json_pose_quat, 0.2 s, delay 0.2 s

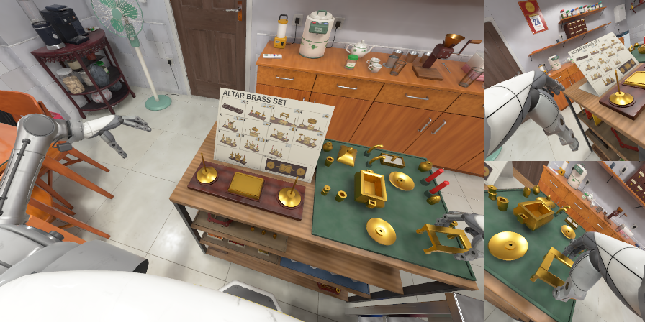R 464 -488 94, 2 0 -100, 99 12 2, 68, tips 12 8 134, 25 93 135, 7 93 135, -11 46 60. L 466 523 178, 25 -38 -89, -88 30 -38, 104, tips 9 10 133, 25 -112 135, 6 -113 135, -11 -113 131. Base. Camera 126 23 652, 60 19 -77, 30 -95 0
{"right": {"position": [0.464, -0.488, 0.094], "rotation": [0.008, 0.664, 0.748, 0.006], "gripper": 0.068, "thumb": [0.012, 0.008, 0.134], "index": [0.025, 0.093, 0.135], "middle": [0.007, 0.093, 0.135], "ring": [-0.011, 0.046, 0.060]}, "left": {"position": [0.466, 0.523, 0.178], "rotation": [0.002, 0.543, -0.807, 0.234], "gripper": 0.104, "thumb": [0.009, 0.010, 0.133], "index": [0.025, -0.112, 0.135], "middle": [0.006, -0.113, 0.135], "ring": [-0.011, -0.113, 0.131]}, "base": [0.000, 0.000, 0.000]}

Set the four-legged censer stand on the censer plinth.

{"right": {"position": [0.464, -0.488, 0.130], "gripper": 0.053, "thumb": [0.013, 0.033, 0.131], "index": [0.025, 0.080, 0.135], "middle": [0.007, 0.081, 0.133]}}
